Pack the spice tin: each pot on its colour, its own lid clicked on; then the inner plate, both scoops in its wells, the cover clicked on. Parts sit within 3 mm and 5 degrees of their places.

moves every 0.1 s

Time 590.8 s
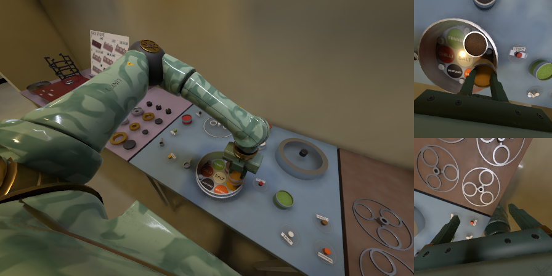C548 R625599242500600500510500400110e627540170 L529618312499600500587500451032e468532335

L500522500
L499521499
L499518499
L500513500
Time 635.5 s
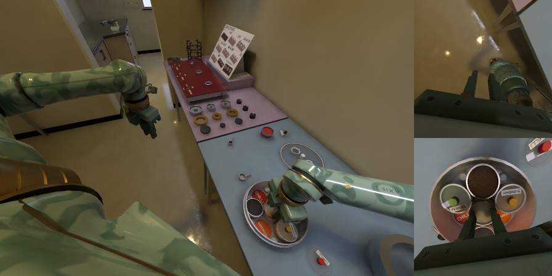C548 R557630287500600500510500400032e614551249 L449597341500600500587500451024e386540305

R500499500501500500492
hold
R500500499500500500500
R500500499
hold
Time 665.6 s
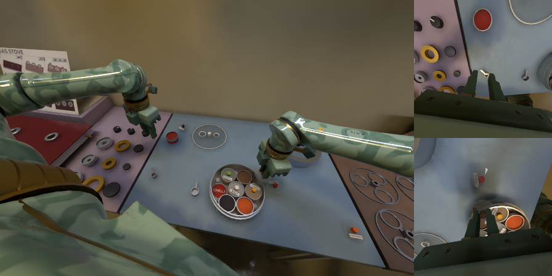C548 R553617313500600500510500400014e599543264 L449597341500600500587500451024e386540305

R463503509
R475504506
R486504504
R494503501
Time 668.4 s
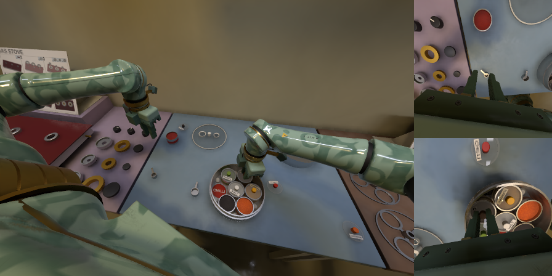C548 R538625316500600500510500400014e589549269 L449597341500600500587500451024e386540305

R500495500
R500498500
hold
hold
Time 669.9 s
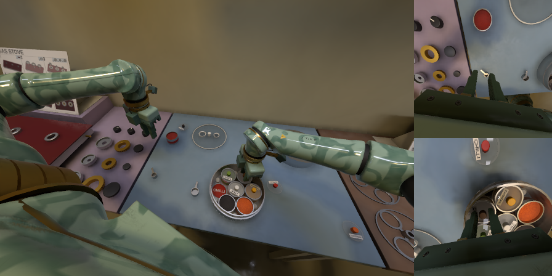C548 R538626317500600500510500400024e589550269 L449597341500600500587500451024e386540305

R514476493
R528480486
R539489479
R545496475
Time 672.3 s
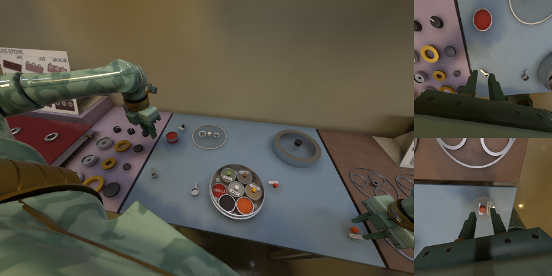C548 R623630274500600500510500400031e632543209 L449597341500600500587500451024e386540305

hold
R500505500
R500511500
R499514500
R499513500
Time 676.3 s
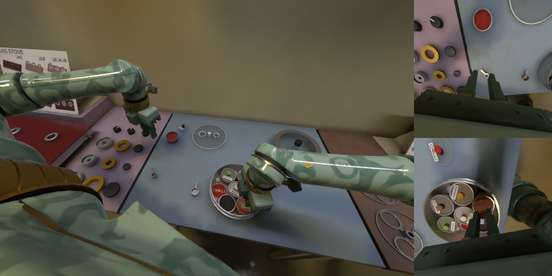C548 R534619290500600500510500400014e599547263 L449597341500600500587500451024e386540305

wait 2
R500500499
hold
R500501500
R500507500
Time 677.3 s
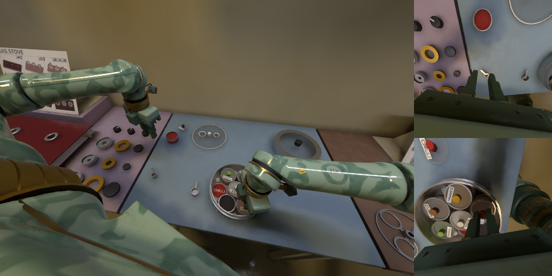C548 R534625290500600500510500400014e599551263 L449597341500600500587500451024e386540305

R500510499
R500509500
R500510500
R500511500
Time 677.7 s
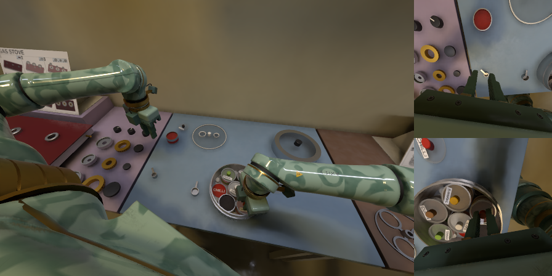C547 R534628290500600500510500400014e598552264 L449596341500600501587500451024e386540305

R500509500500500500500
R500504500
R501498500
R501493500
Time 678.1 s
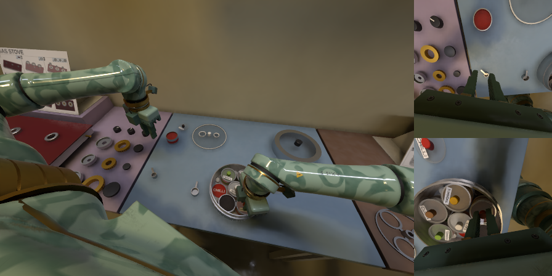C548 R534627290500600500510500400014e598552263 L449597341500600500587500451024e386540305

R501489500
R500491500
R500495500
hold
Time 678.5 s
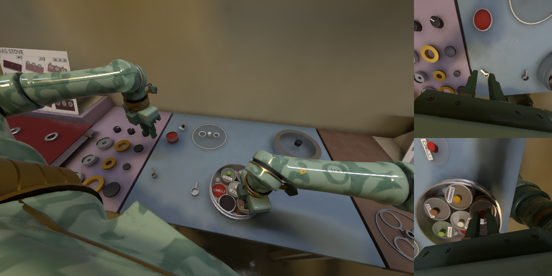C548 R534625290500600500510500400014e599550263 L449596341500600500587500451024e386540305

hold
hold
R500505499
R500510500
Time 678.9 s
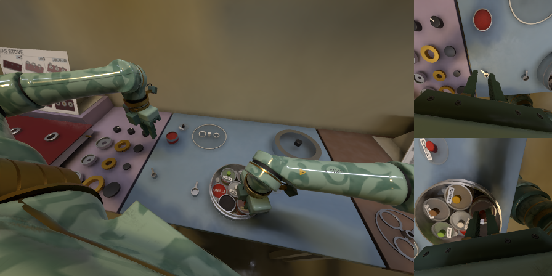C548 R534626290500600500510500400014e599551263 L449596341500600500587500451024e386540305

R500508500
R500503500500500500510
hold
hold
hold
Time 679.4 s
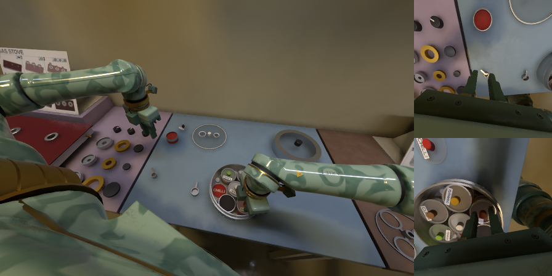C548 R534628290500600500510500400024e598552263 L449596341500600500587500451024e386540305

R501489499 L503500510500500500497
R502477499 L506500521
R505466498 L509500531
R508459495 L511500537
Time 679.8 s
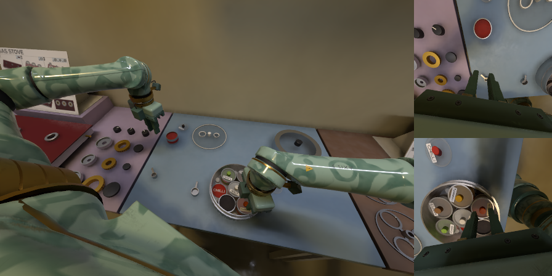C548 R535619290500600500510500400024e600546263 L451597349500600500587500451021e390537310

R515456492 L512503539
R522457488 L512508538
R531464483 L510518533
R538474479 L507527526
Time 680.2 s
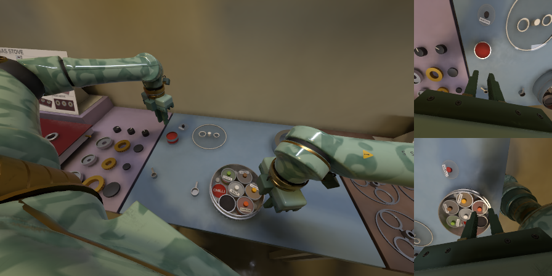C548 R544602285500600501510501400024e609534255 L456601365500600499587500451021e400535320

R542483477 L505535519
R544491476 L503539513501500500500e514508510
R546496475 L501540507e513509509
R546499474 L501536504
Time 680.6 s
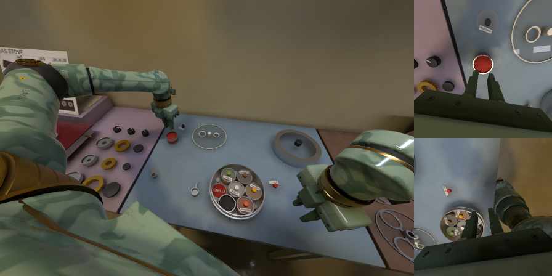C548 R563597275499600501510501400024e623530236 L458617371500600499587500451021e407538325

R546500474 L500526501
R546501474 L499516500
R546500474 L499508499
R546500475 L500504499
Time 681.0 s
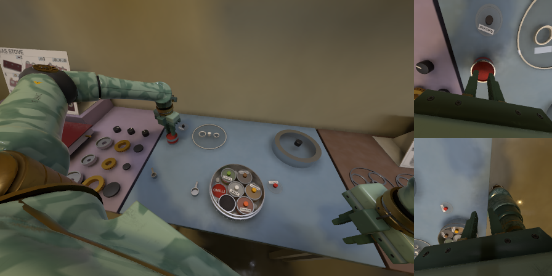C548 R582597265499600501510501400024e631530212 L458625372500600500587500451021e409541326

R547500475
R546501475
R546501475
R546500475
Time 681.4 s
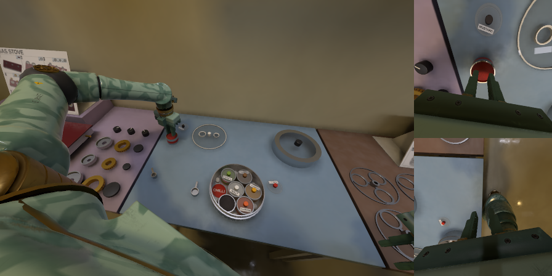C548 R601597255499600501510501400024e632533189 L458625372500600500587500451021e409542326

R547500475
R546501475
R541501478
R533500482
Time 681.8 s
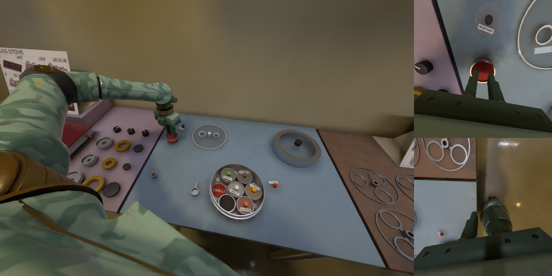C548 R618597246499600501510501400024e628538173 L458625372500600500587500451021e409542326

R520500489
hold
hold
hold
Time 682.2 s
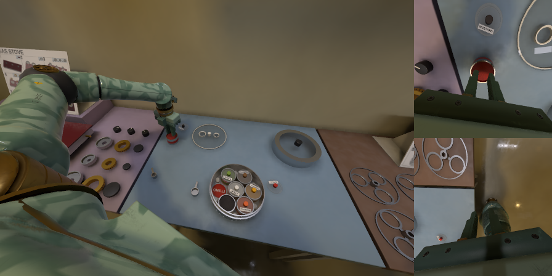C548 R625597243500600500510500400024e627539170 L458625372500600500587500451021e409542326

hold
hold
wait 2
L500504500
L500507500
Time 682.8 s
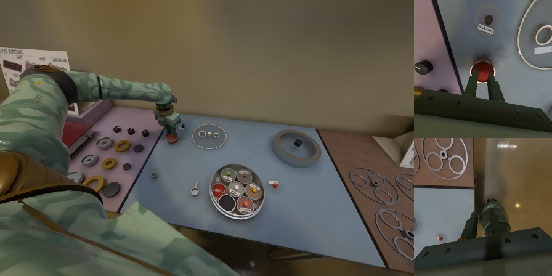C548 R625597243500600500510500400024e627539170 L458625372500600500587500451021e409542326

L500509500
L500508500
L499506500
L499503500500500500513
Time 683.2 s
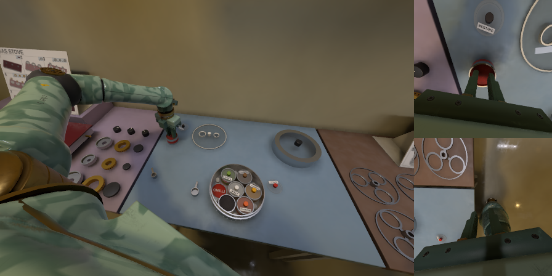C548 R625597243500600500510500400024e627539170 L458629372500600500587500451021e410543327

hold
hold
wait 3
L500493499
L502484497
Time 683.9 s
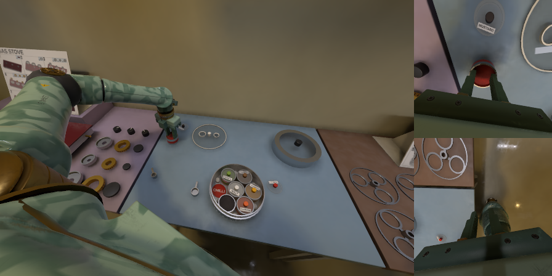C548 R625597243500600500510500400024e627539170 L458629372500600500587500451031e410543327

L506473493
L511468488
L519468480
L526472472
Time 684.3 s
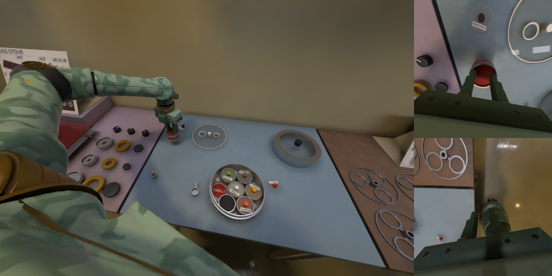C548 R625597243500600500510500400024e627539170 L463617367500600500587500451031e407539325

L530479466
L532485464e509490505
L533490463e513490507
L533494462e518492509
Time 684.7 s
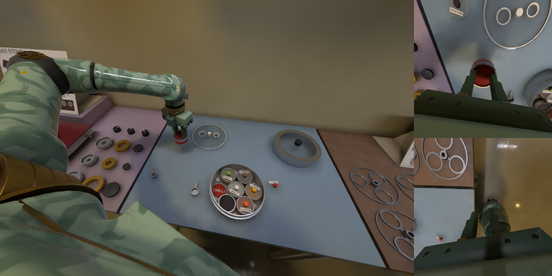C548 R625596243500600500510500400024e627539170 L475610352500600500587500451031e410535327

L534497461e521491510
L534498461500500499500
L534499462
L533500462
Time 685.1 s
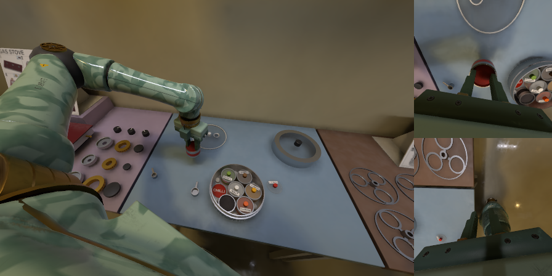C548 R625597243500600500510500400024e627539170 L490610336500600500587500452031e421532332

L533499463
L534499462
L533500462
L532501462
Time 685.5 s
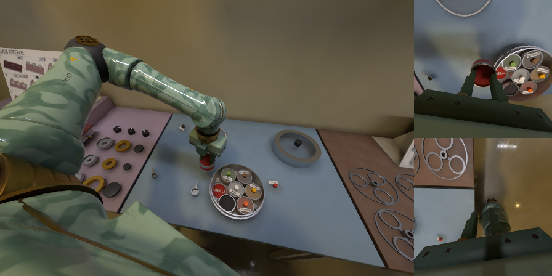C548 R625597243500600500510500400024e627539170 L504610320500600500587500451031e438530336

L529503466
L526504470
L518504480
L510503488
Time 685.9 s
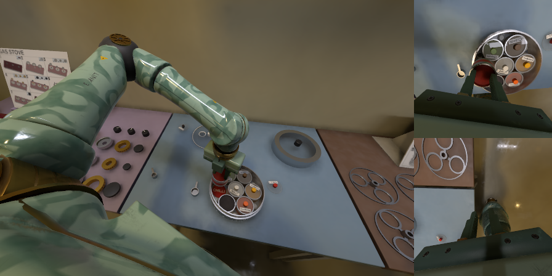C548 R625597243500600500510500400024e627539170 L514612308499600500587501451031e453530336

L504503495500500499500
hold
L499501500
hold
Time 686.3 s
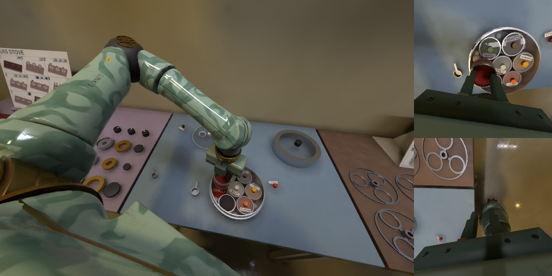C548 R625597243500600500510500400024e627539170 L515613306500600500587500451031e455530336

hold
hold
L497501496
L495503493
L496510495
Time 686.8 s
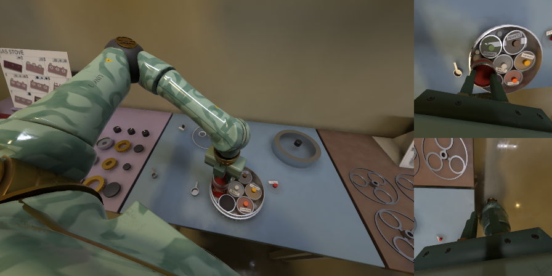C548 R625597243500600500510500400024e627539170 L514614305500600500587500451031e455531336

L498516498
L499521500
L499523500
L499521499
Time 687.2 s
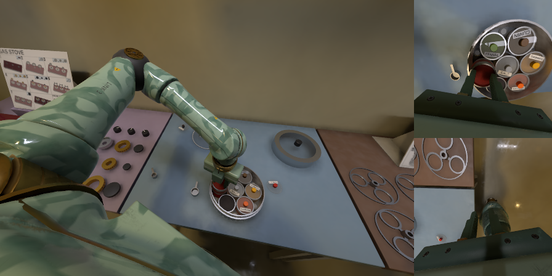C548 R625597243500600500510500400024e627539170 L514622305500600500587500451031e456537337

L499517499
L499513500
L499510500
L499506500
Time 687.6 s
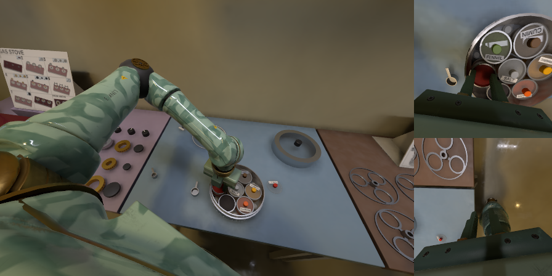C548 R625597243500600500510500400024e627539170 L514628305500600500587500451031e457542337

L500503499
L500501500
L500500500501500500492
hold
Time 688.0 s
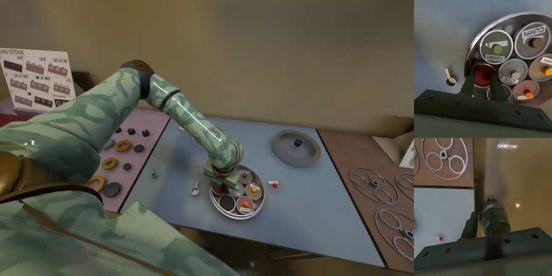C548 R625597243500600500510500400024e627539170 L514629305500600500587500451031e457542337

hold
L500501500500500500500
hold
hold
